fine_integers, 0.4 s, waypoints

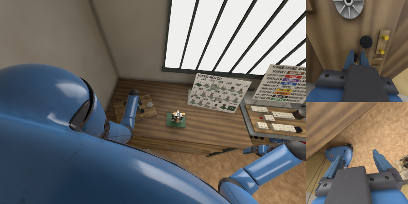R 452 -441 202, 0 0 -100, 0 -100 0, 94. L 439 397 33, 0 0 -100, -80 -60 0, 20. Base. Head 30 58. Camera 90 34 921, 46 27 -85, 50 -87 0
45180,-44074,20156,-31415,-1,8,9400,43930,39746,3327,-28124,13968,73,2041,0,0,0,5234,10115

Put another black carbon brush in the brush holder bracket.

45168,-44085,20156,-31417,-3,8,9400,43938,39738,2402,-28115,13954,59,2041,13,0,-4,5230,10115
